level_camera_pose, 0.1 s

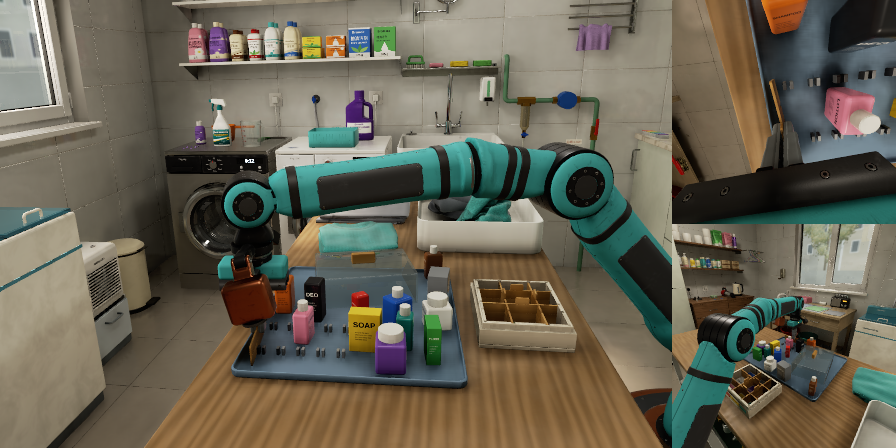R -148 430 832, 0 100 0, 100 0 -4, 2. Base. Camera 1293, -1 29 96, 100 3 0
R463608458500600500600500496002 B500500500

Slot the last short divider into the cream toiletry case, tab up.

R463603458500600500600500496000
